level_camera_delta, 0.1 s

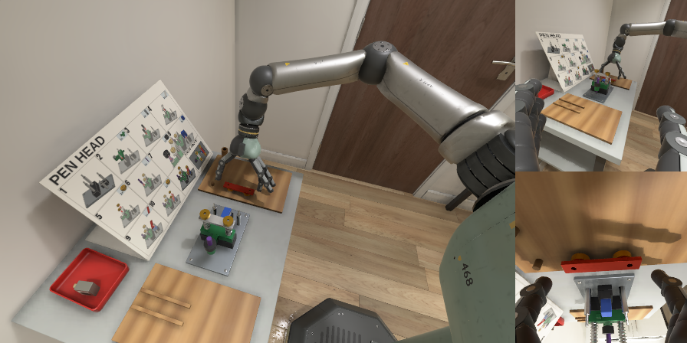R -19 585 479, -14 88 -45, 96 1 -28, 116, tips 0 -68 145, 23 102 129, 0 66 147, -23 102 130. L -50 416 -137, -7 7 100, 100 -6 8, 126, tips 0 76 145, 23 -74 147, 0 -74 147, -23 -74 147. Base. Camera 642, 5 74 67, 100 -7 0

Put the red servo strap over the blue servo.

R501502501500500500501t500500500i500499501m500500500r500500500 L500500500 B500500500
